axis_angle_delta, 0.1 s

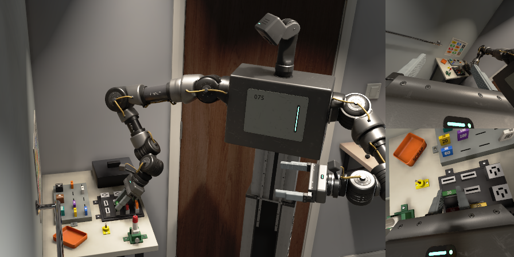R 269 -550 54, 37 -52 -77, -81 -58 0, 30. L 521 99 453, 6 -100 -7, -97 -7 22, 110. Base. Camera 1714 219 1108, -87 -29 -40, -33 94 5

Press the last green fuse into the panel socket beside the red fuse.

right position: 0.2 -0.4 -1.5; rotation: 0.81 0.41 0.42 0.6; gripper: 0.0
left position: 0.0 0.1 -0.1; rotation: -0.94 -0.28 0.21 0.1
base: 0.0 0.0 0.0
